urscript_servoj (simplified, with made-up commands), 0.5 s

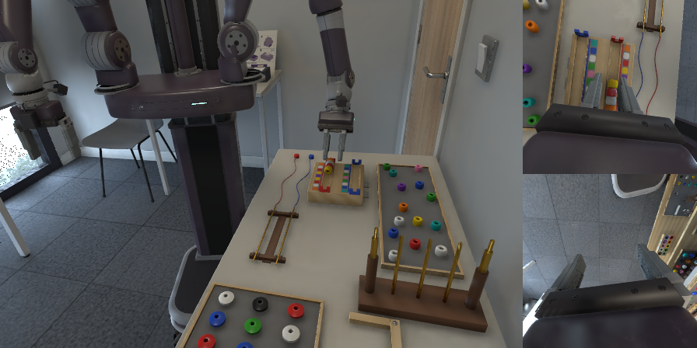R joints 17 3 33 121 0 23 -17, 315 -266 204, 0 0 -100, 0 100 0, 94. L joints 88 11 75 82 61 40 19, 194 433 89, 56 -17 -81, -28 -96 0, 30. Torso joints 773. Base. Camera 1039 290 519, -87 -6 -49, -3 100 -8
right: servoj([0.2948, 0.0519, 0.5781, 2.1107, -0.0012, 0.4015, -0.2939])
right: rq_move(0)
left: servoj([1.5331, 0.1890, 1.3091, 1.4348, 1.0645, 0.6983, 0.3240])
left: rq_move(174)
set_torso([0.773])
set_base([0.000, 0.000, 0.0000])

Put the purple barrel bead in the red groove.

right: servoj([0.2955, 0.0525, 0.5778, 2.1100, 0.0009, 0.4026, -0.2964])
left: servoj([1.2367, 0.2834, 0.9281, 1.5646, 0.6024, 0.4574, 0.9640])
set_base([0.000, 0.000, -0.0003])
